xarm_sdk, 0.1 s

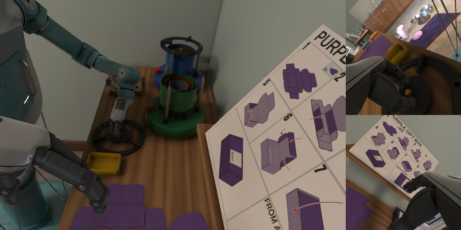R 523 -408 445, 29 0 -96, 96 0 29, 96, tips 15 -12 123, 21 106 124, 4 106 125. L 424 131 35, 0 1 -100, 3 100 1, 30, tips 15 -24 124, 24 -69 125, 7 -69 125. Base. Camera 654 -555 710, -3 78 -63, 99 12 10
right.set_servo_cartesian([523.5, -407.8, 445.2, 162.9, -0.1, 90.1])
right.set_gripper_position(850)
right.move_thumb(15.0, -12.0, 123.1)
right.move_index(21.2, 105.6, 124.3)
right.move_middle(4.1, 106.3, 125.3)
left.set_servo_cartesian([424.4, 131.0, 35.1, 179.7, -0.1, 178.2])
left.set_gripper_position(263)
left.move_thumb(15.2, -24.4, 124.5)
left.move_index(24.2, -69.2, 125.3)
left.move_middle(6.9, -69.0, 124.9)
base.move(0.0, 0.0, 0.0)

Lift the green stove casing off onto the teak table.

right.set_servo_cartesian([523.4, -407.8, 445.3, 162.9, -0.1, 90.1])
left.set_servo_cartesian([428.8, 137.7, 70.1, 180.8, 0.0, 182.2])
left.move_thumb(15.3, -24.1, 124.5)
left.move_index(24.4, -68.9, 125.3)
left.move_middle(6.9, -69.1, 124.9)
base.move(-0.1, 0.1, 0.0)
